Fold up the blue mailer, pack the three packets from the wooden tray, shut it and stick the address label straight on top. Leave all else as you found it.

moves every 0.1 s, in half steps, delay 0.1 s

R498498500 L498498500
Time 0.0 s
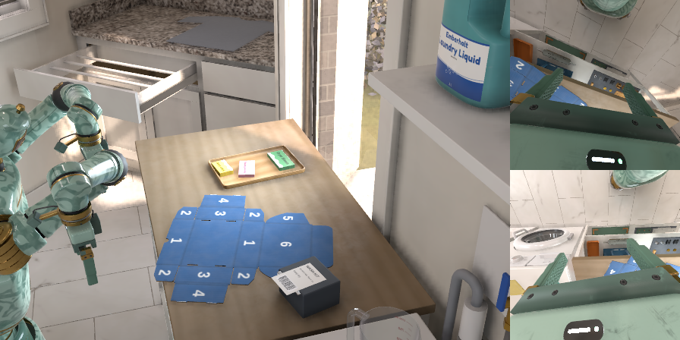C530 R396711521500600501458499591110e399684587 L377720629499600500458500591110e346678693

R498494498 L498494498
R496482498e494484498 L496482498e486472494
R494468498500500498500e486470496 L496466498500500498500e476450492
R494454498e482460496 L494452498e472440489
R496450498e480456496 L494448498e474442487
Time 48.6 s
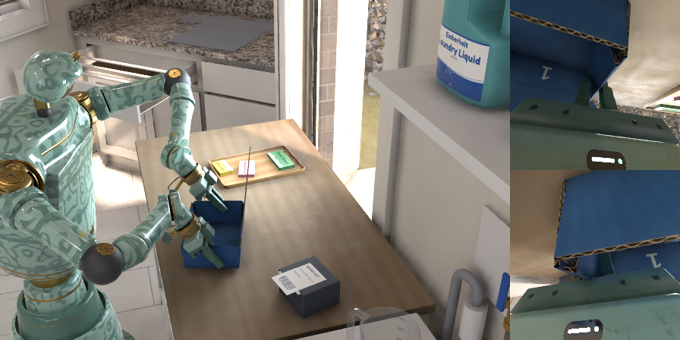C530 R466759585557582497505500600015e406708520 L466753639560580495505503600013e431676707

L504552502
L504546500
L502538500
L502528500500500504496
L502528500
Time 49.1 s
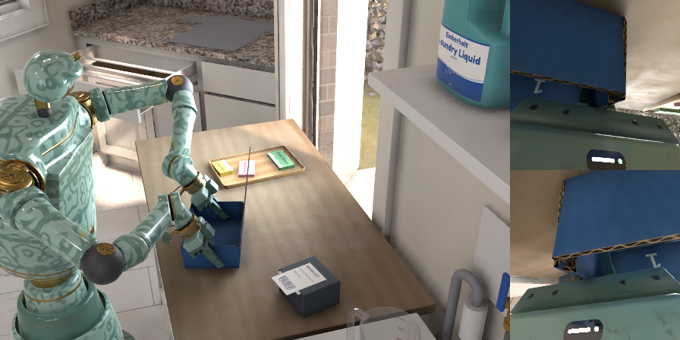C530 R466759585557582497505500600015e406708520 L466760639559580497505500600010e433680704

hold
L502530500
hold
L502532500500500502506
hold
L504532500
hold
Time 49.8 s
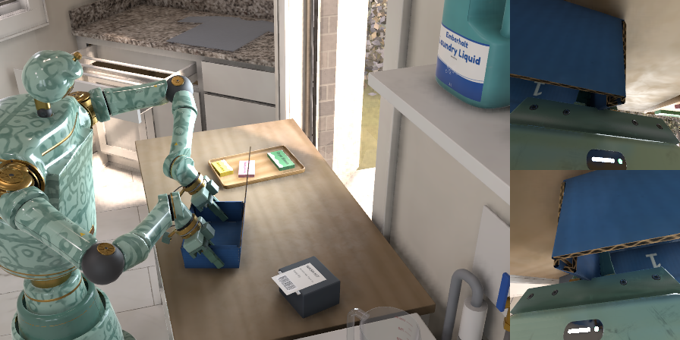C530 R466759585557582497505500600015e406708520 L466761639558582496505501600015e432681704

L506524503502498496507
L505524507511498495500
L505524511517498494500
L505524509513498493500
hold
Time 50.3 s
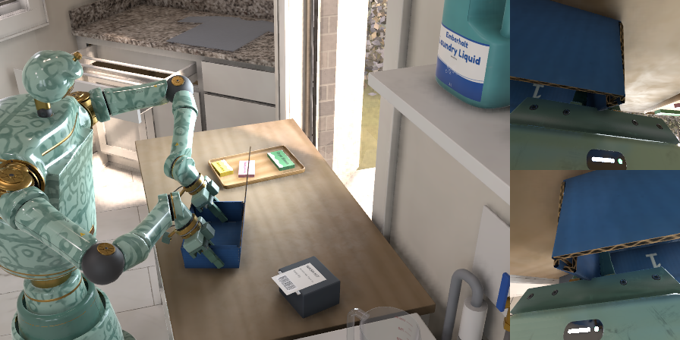C530 R466759585557582497505500600015e406708520 L466761640556583500506496600022e433680703

hold
R507514493 L508512501497498494493
R507506493498502496485 L510502497491500493478
R509504493 L512500499493498491500
L510500501
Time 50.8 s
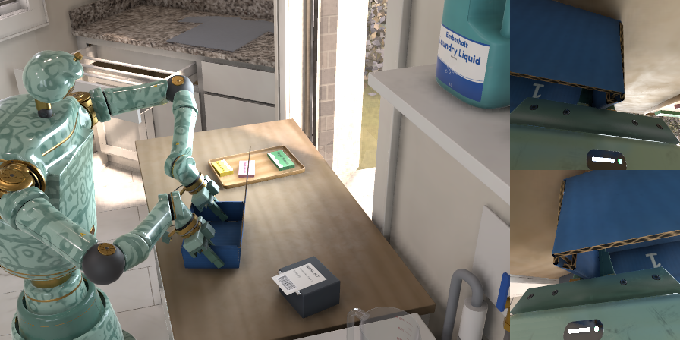C530 R466759585556582497505500600011e406708520 L466761639556583497506499600009e432680704

hold
hold
hold
hold
hold
R503514494498500498508 L506508503500500496508e502504496
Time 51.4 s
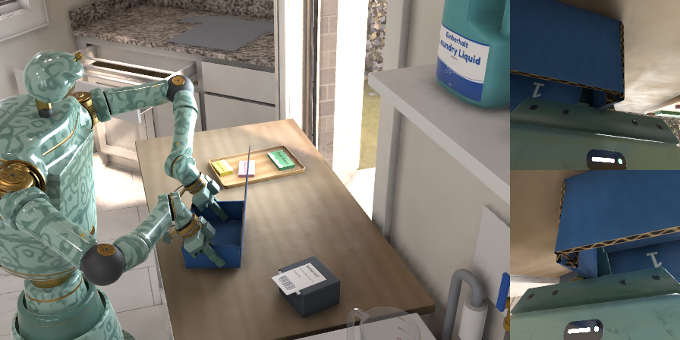C530 R467758585558582498506499600009e406708519 L466761639557582497505500600009e432680704

R503520494e500506500 L506514503e502506496
R503524494 L506518503
R501526494 L506522505
R501530494 L506524505
R501532494 L506528505
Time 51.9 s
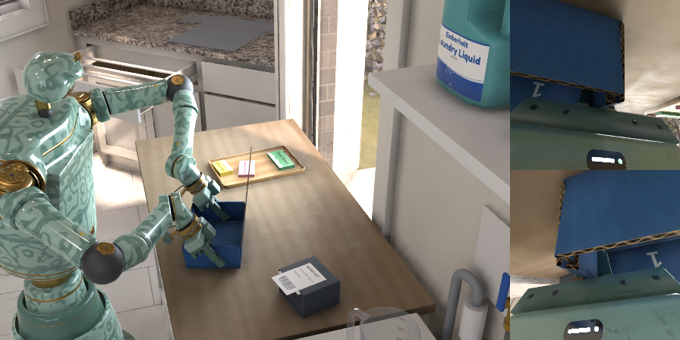C530 R467759585557582498506499600009e406707520 L467761639556583497505500600010e433680704

hold
hold
hold
hold
hold
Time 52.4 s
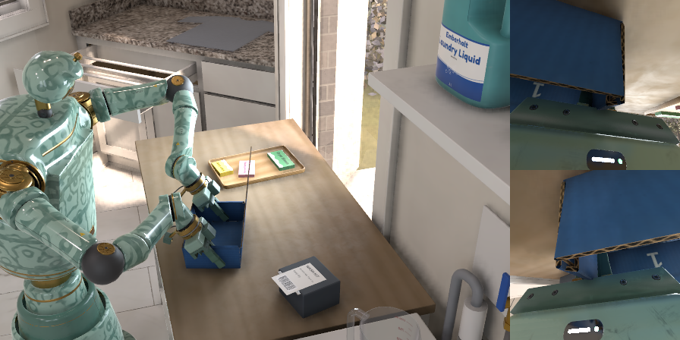C530 R467759585557582498506499600009e406708520 L467761639556583497505500600010e433680704

hold
hold
hold
hold
hold
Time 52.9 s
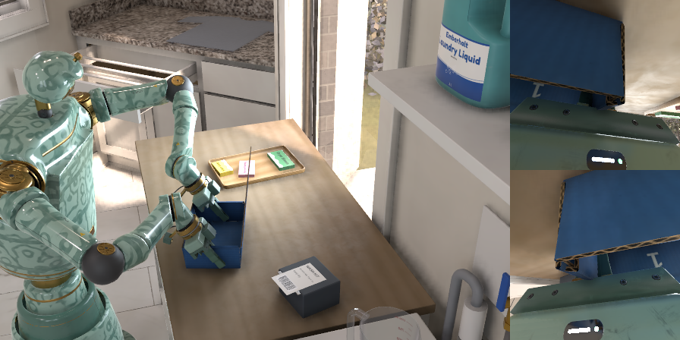C530 R467759585557582498506499600009e406708520 L467762639556583497505500600010e433680704

hold
hold
hold
hold
hold
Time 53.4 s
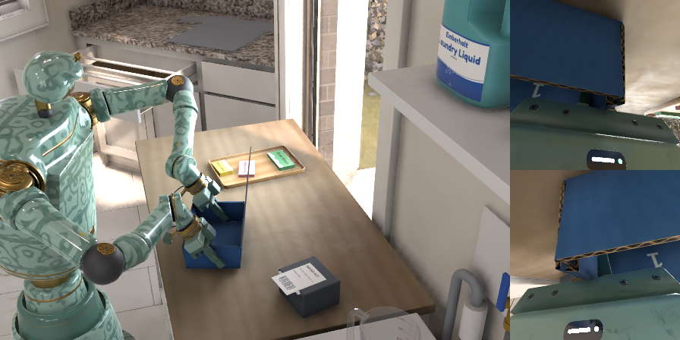C530 R467759585557582498506499600009e406708520 L467762639556583497505500600010e433680704

R501528494496500496510 L504526504501500494510
R501530494496500496512 L506526505501500494512
R501530492492500495500 L505526507507500493500
R501528490486500495500 L505526511511500491500
R501528490 L505526509509500493500
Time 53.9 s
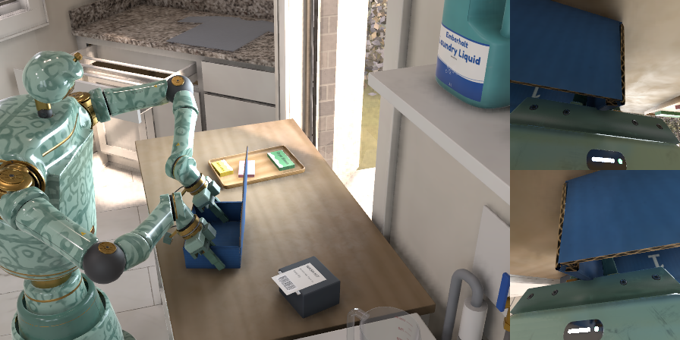C530 R467760585556583495506502600021e407708520 L467762639556583499505498600022e433680703

hold
L505526507
hold
R503526494497500492487 L505524507503500492487
R506516499503500492500 L508512501497500492500
R508504501507500493500 L510498497493498491500
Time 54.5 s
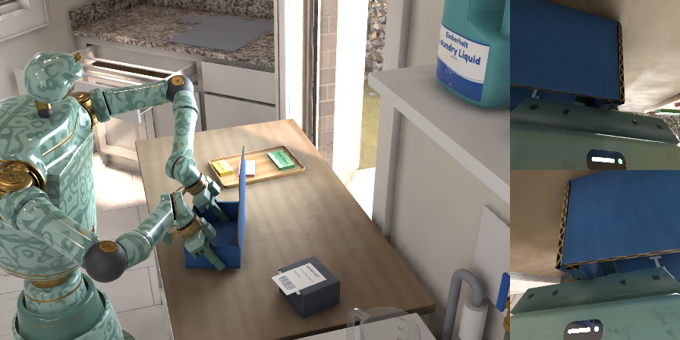C530 R467759585555583495505503600011e407708520 L466762639556583499506497600010e433680703

R502494496503504490500 L506488497495500491500
R490486495 L498480498499504492497
R472484497499506494497 L486480497501506494500
R466488497496508498500 L482484496500508496500
R478496498 L488494499
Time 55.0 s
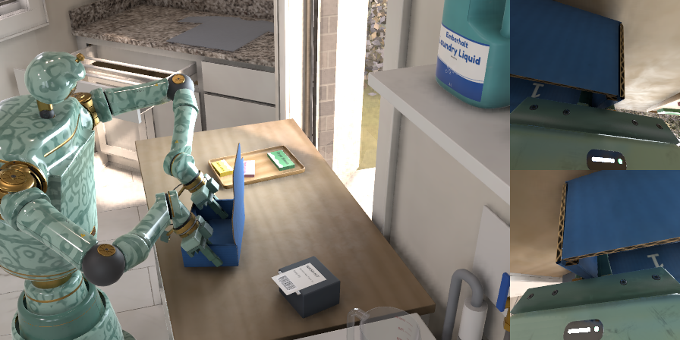C530 R464757584558581496509499600009e406707518 L466759638558581495508500600010e432679705

R492502499498502500500 L496498500
hold
hold
B500501499
B503507491
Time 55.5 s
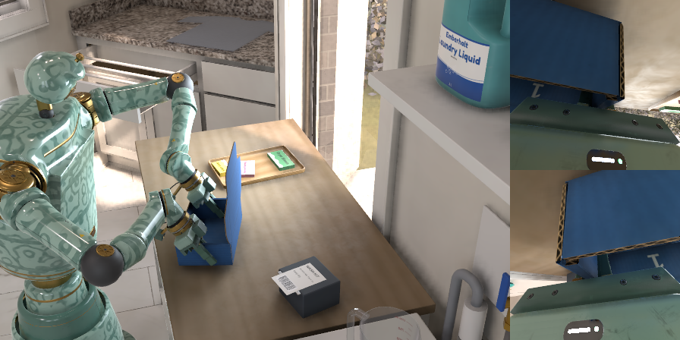C530 R461756584558581495511499599009e405707518 L464758638558581494511500599010e432678706

B509517477
B514528464
B517534456
B518535455
B515530461
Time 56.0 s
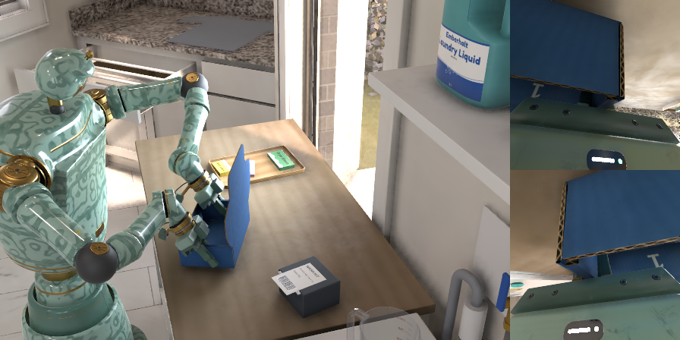C530 R463756581558581489521499598009e401707521 L472758635558581488521500598010e446678705

B510521473
B504509488
hold
hold
hold
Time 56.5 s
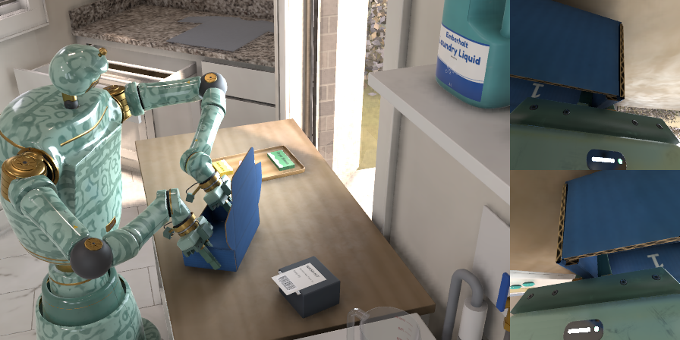C530 R465756579556581484529499596009e398707524 L478758632556581483529500596010e458678704

hold
hold
hold
R500516498496500500500 L502512500
R502526500494500500523 L506522502498500500523
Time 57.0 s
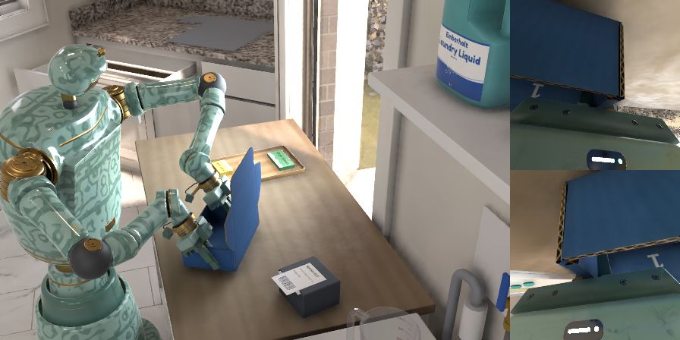C530 R465756579557581484529499596009e397708524 L478758632557581483529500596010e458679703

R502510500 L504506502
R500488500 L500482504
R496456498498500500500 L498452504
R490428497500500502500 L491428509502498502500
R477418494505502516500 L484420519505498516500
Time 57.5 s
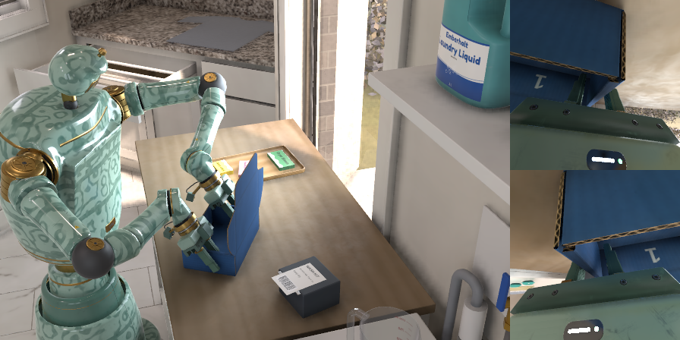C530 R465754579556581483528501596032e399706525 L478755632556581483529501596033e458677705

R469422490508498527540 L481426534508502527540
R473448488504478520540 L503458566512514525540
R481478487501456510537 L530492596513526517522
R485492487500446506500 L543508611511530515500e461522614
R485492487500446504500 L545510613511532513500
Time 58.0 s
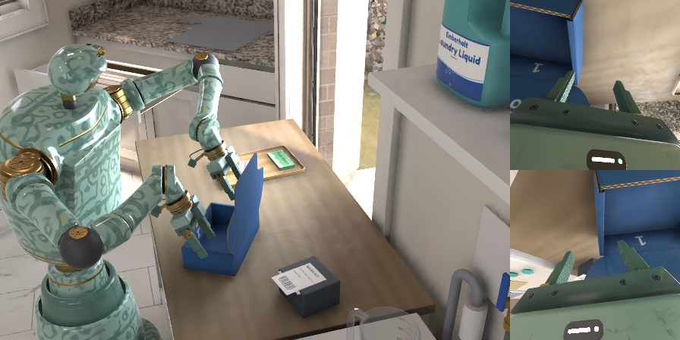C530 R459738576546588493512501599080e394696519 L479741646540590486538498592073e452668723

R485492487500446502500 L543508611513532513500
R485492487500446502500 L543508611515532513500
R485492487500446502500 L545508611513532511500
R485492487498446502500 L543508611513532511500
R485492487498446502500 L543508613515532511500
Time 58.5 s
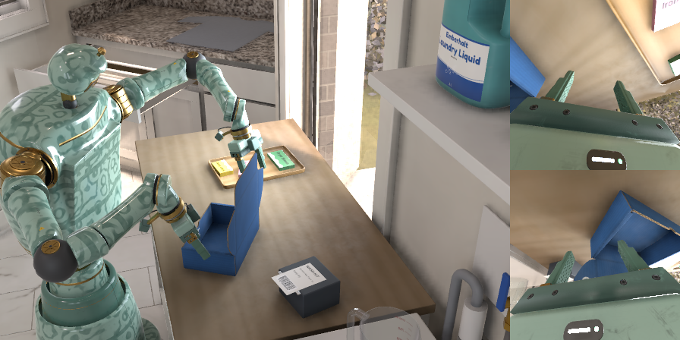C530 R455736573541590516461502592080e382698511 L491744677524596486565495576075e440675745

R487492487500446502500 L545508611515532513500
R487492487500446504500 L545508609513532513500
R485492487500446504500 L543508611513532511500e504504498
R485492487500446502500 L543508611513532511500
R485492487498448502500 L543506607513532511500
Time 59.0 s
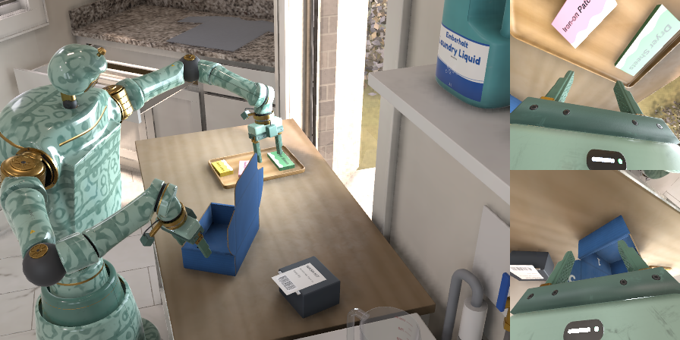C530 R451734569526591534420501560080e378699509 L503747708508599492585497553075e437679749

R487492489498456502500 L535506587513526509500
R491494493500468502500 L527504564510520505500
R494498496500482500500 L515502535
L505500510504504500500
hold
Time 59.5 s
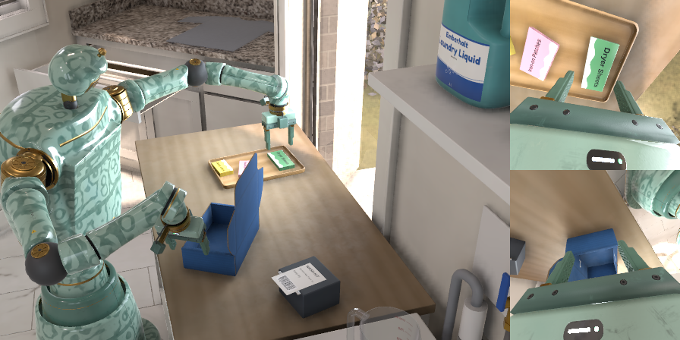C530 R448733567512591540404500528080e379699510 L512748729500600499594501534075e442681744

hold
hold
R500498500
L500514502500500500497
L500544506
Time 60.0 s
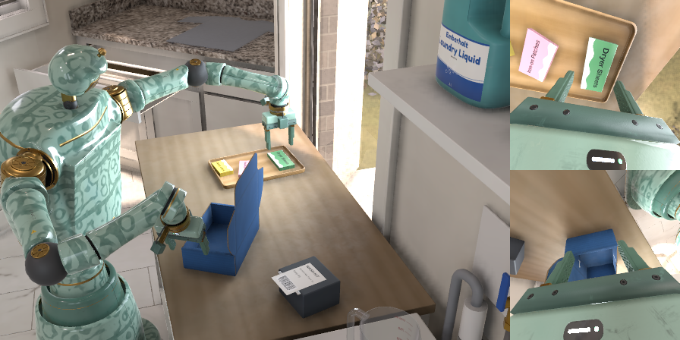C530 R448733567512591540404500528080e379699510 L512748729500600500594500533075e442681744

L500560506
L500556502
L500540500
L498524500
L498512500500500498497
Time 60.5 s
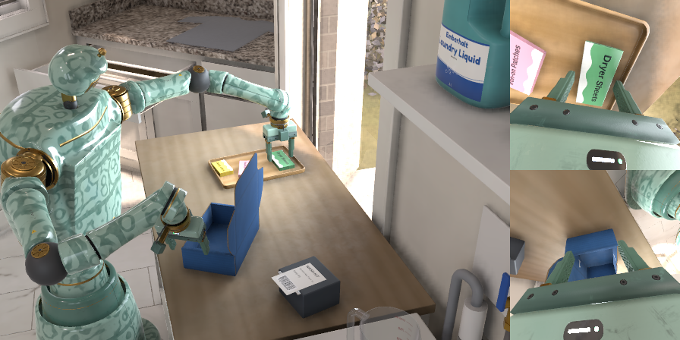C530 R448732567512591540404500528080e379699510 L512761730499600500594501533072e443687743

L500506500
L498502500500500500497
Le502492498
L500498500500500500497
L500498500
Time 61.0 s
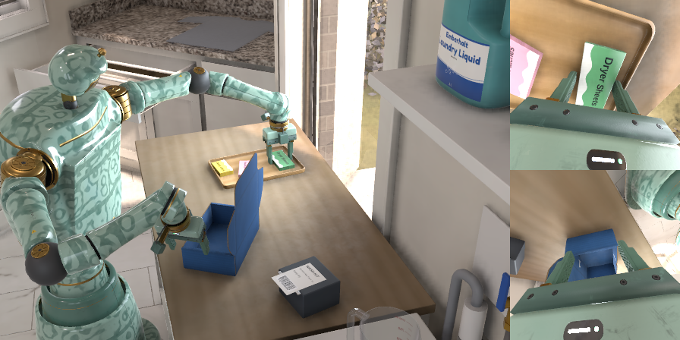C530 R448732567512591540404500528080e379699510 L512763730500600500594500533066e443687743

L498500500500500500497
hold
L498498500500500500497
hold
L500498500500500500497
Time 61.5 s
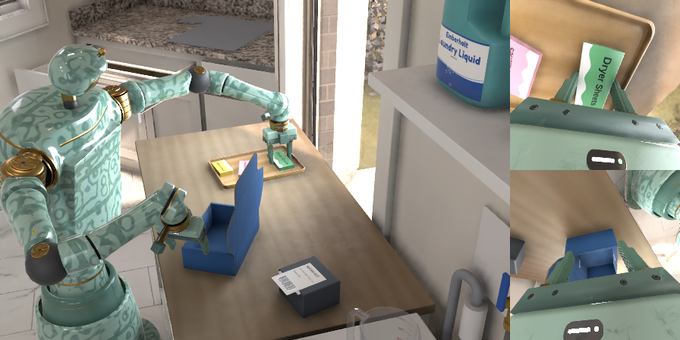C530 R448732567512591540404500528080e379699510 L512763730500600500594500533058e443687742

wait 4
L498498500
hold
hold
L498466498
L493438491
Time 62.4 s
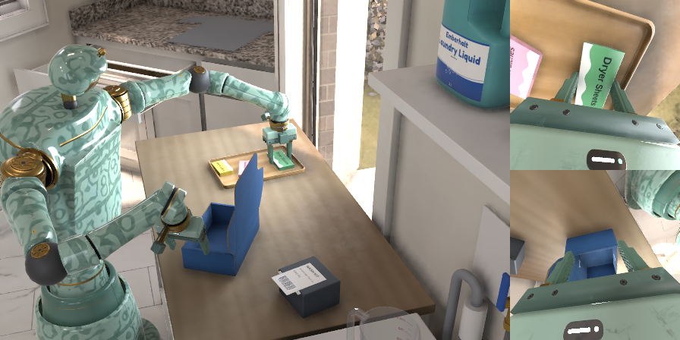C530 R448732567512591540404500528080e379699510 L512763730500600500594500533057e443687742

L479438458500492500500
L464456423500484500500
L456472405500480500500
L452480400500478502500e502474494
L450484398498478502500e511472483
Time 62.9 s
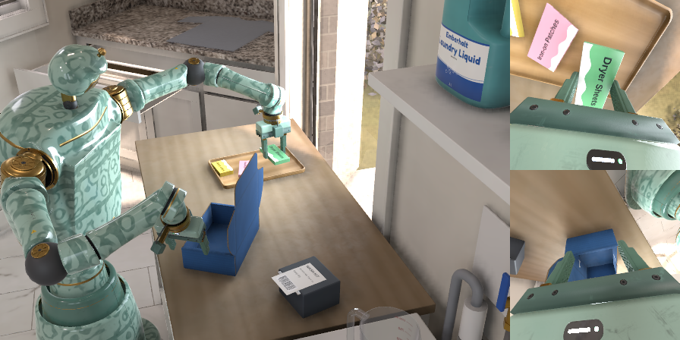C530 R448732567512591540404500528080e379699510 L505750715501600500591499542057e441680746

L451484396498478502500
L451484396498478502500
L451484396500480500500
L451484396500480500500
L452484398498478502500
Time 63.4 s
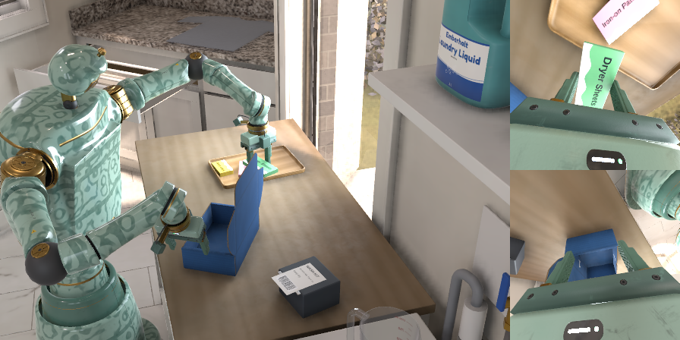C530 R448732567512591539404500528080e379698510 L492746687501600501580499560057e444673739

L452484398498478502500e525466440
L452484398498480500500
L452484398498480500500
L455486395498478500500
L461492395500478500500
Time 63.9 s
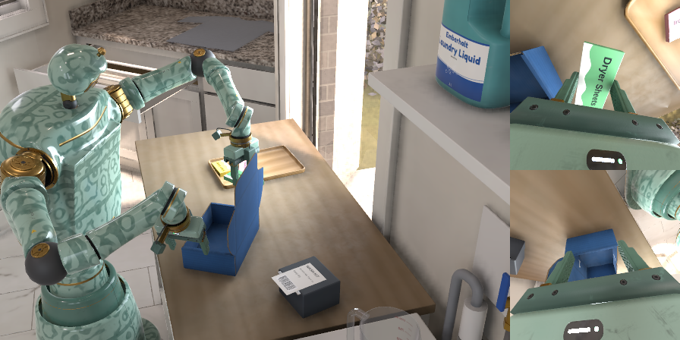C530 R448732567512591539404500528080e379698510 L479742658500600500566500575057e451665722

L465498392500480502500
L469502390498480502500
L471504390498478500500
L471504392498478498500
L471504392498480500500e489498395
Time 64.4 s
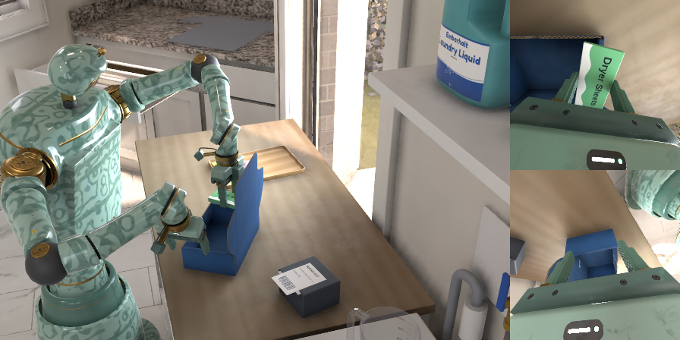C530 R448733567512591539404500528080e379698510 L470741628500600501549499587057e455661695

L473504390498480500500
L473502394498480498500
L477502412498484498500
L483502435498488500500
L493500466
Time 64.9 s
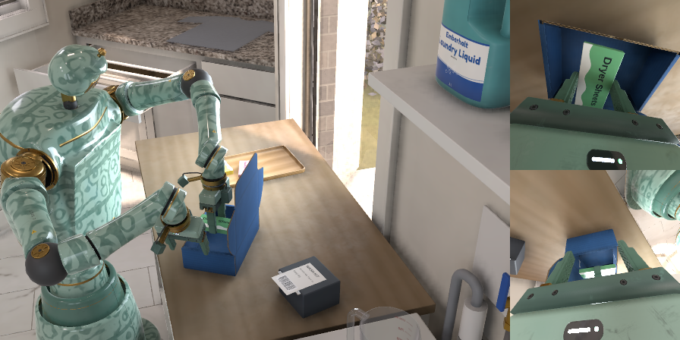C530 R448732566512591540404500528080e380699510 L462743600500600501532499595057e449663667

L499498490498498500500
hold
L500498502
hold
hold
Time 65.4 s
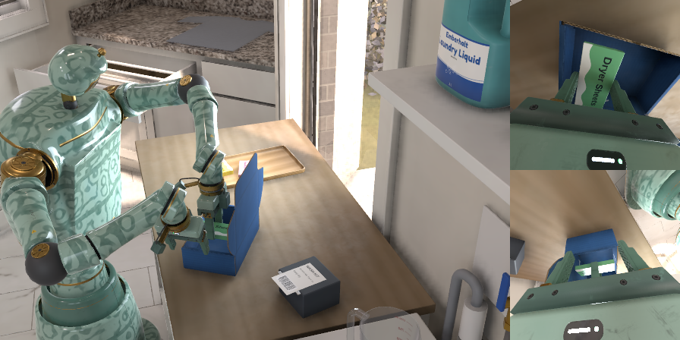C530 R448732567512591540404500528080e379699510 L461743595500600500529500596057e448664663

hold
L500500502
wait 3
L502532500
L504566500500500498500
L504580500
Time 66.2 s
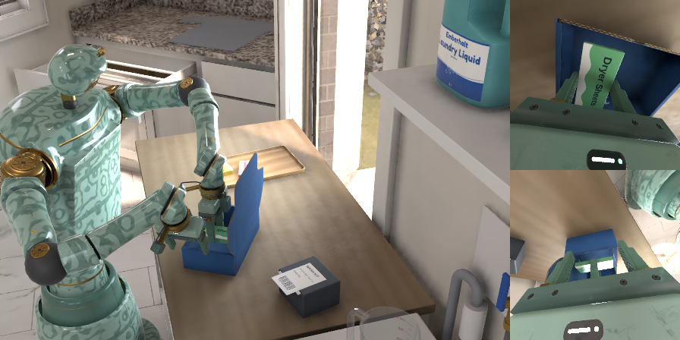C530 R448732567512591540404500528080e379699510 L462748596500600500529500596057e449666663

L502574500
L500554500
L498528500500500500511e497512492
L498510500
L500496502
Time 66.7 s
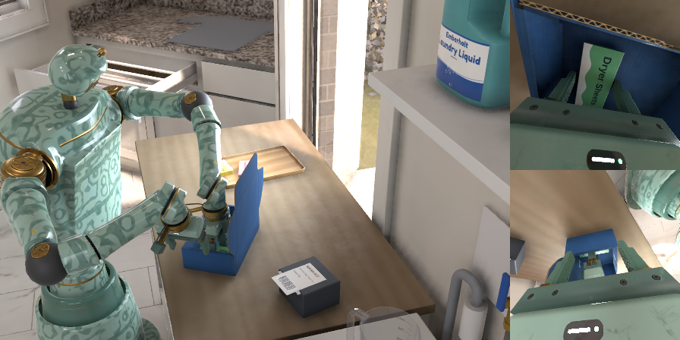C530 R448732567512591540404500528080e379699510 L462763595500600500529500596068e450676660

L500468502
L498436502
L499410514
L503402532500502500500
L513430565500516500500
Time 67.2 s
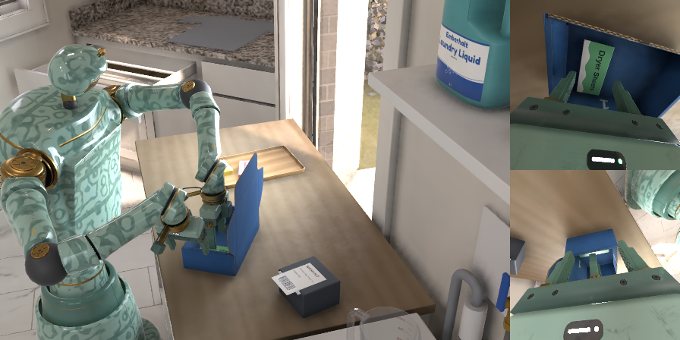C530 R448732567512591540404500528080e379699510 L462748598500600500529500596068e449668663

L524466594502528500500
L533486608502534502500e522488601
L533494612502536502500e517494605
L531498612502536500500
L531500612502536500503
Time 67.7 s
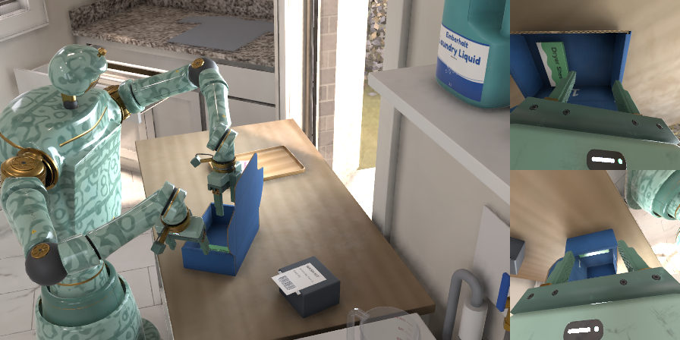C530 R448732567512591540404500528080e379699510 L470741624500600500555500584068e454661688

L527502614502536500500
L521506617502536500500
L516510617502536500500
L511512615502536500500
L509512616502536502500
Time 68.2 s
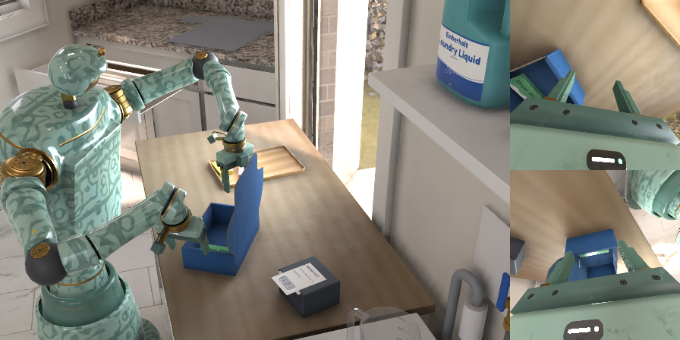C530 R448732567512591540404500528080e379699510 L476742655501600499579500561071e453666718

L508512618502536502500
L508512618502536500500
L510512618502536500500
L509512616502536500500e446526575
L509512616502536500500e443524567
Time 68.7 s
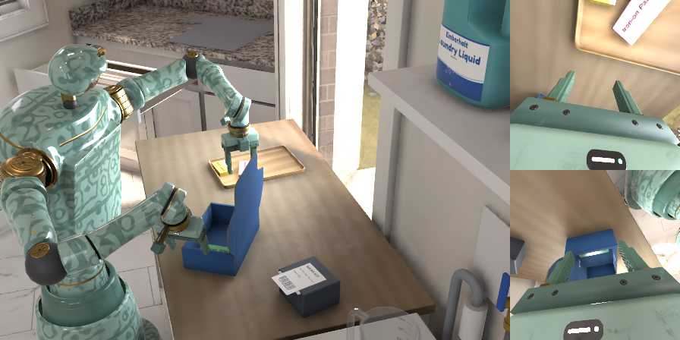C530 R448732567512591540404500528080e379699510 L479745686500600499595500530071e441674744

L510512618502536500500
L509512614502534500500
L508510594502528500500
L505506568502520500500
L503502536502512500500
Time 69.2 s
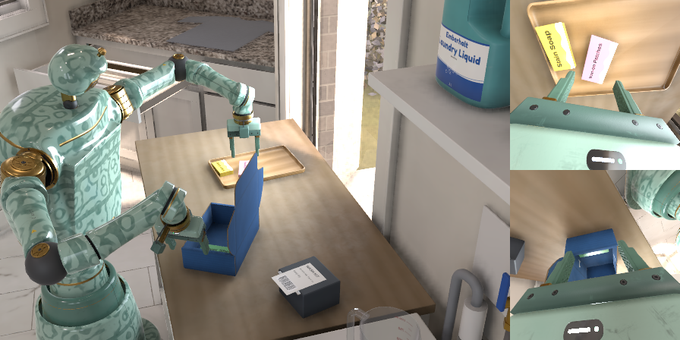C530 R448732567512591540404500528080e379699510 L482747714500600499600500500071e426681759

L499500512
hold
hold
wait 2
L500530498
L500560496500500500497
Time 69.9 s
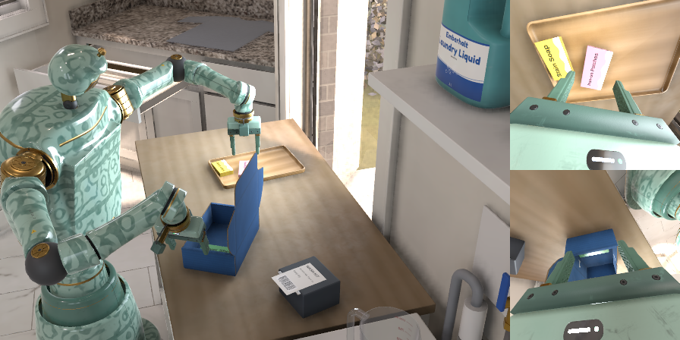C530 R448732567512591540404500528080e379698510 L482748717500600500600500497071e424682760

L500562498
L498548500
L498532500
L498518500500500498497
L500508500
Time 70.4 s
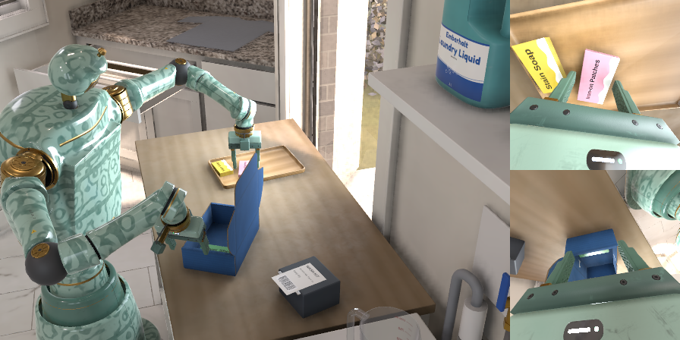C530 R448732567512591539404500528080e379698510 L482762717500600500600500497068e427685759

L500504500498500500497
hold
L498500500500500500497
hold
L498498500500500500497
